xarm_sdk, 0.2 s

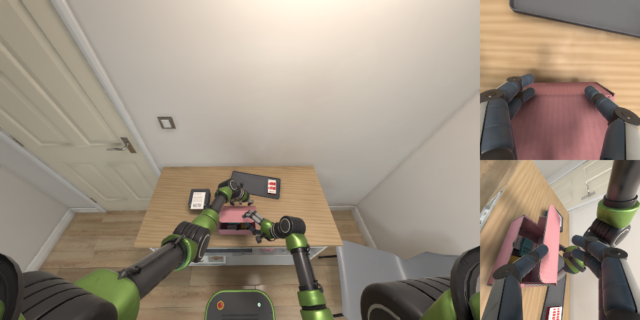R 439 -37 237, 53 77 -36, 46 10 88, 36, tips 0 -27 146, 12 26 147, -12 25 147. L 607 -13 86, 18 1 -98, -13 -99 -3, 77, tips 0 48 145, 12 -47 147, -12 -47 147. Base. Camera 112 -1 1032, 67 -1 -75, -1 -100 0
right.set_servo_cartesian([439.2, -37.3, 237.3, 112.5, -17.3, 138.5])
right.set_gripper_position(240)
right.move_thumb(0.0, -27.0, 145.7)
right.move_index(11.5, 26.2, 146.8)
right.move_middle(-11.5, 25.4, 146.8)
left.set_servo_cartesian([607.3, -12.9, 85.9, -178.1, -9.9, -7.5])
left.set_gripper_position(522)
left.move_thumb(0.0, 47.6, 145.3)
left.move_index(11.5, -47.1, 146.9)
left.move_middle(-11.5, -46.7, 146.6)
base.move(0.0, 0.0, 0.0)

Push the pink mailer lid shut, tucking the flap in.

right.set_servo_cartesian([460.3, -23.2, 252.7, 119.7, -22.6, 128.8])
right.set_gripper_position(242)
right.move_thumb(0.0, -27.3, 146.0)
right.move_index(11.5, 25.7, 146.8)
right.move_middle(-11.5, 25.7, 146.9)
left.set_servo_cartesian([607.2, -12.7, 85.8, -178.1, -9.9, -7.5])
left.set_gripper_position(524)
left.move_thumb(0.0, 48.0, 145.3)
left.move_index(11.5, -47.2, 146.9)
left.move_middle(-11.5, -46.4, 146.6)
base.move(0.0, -0.1, 0.0)
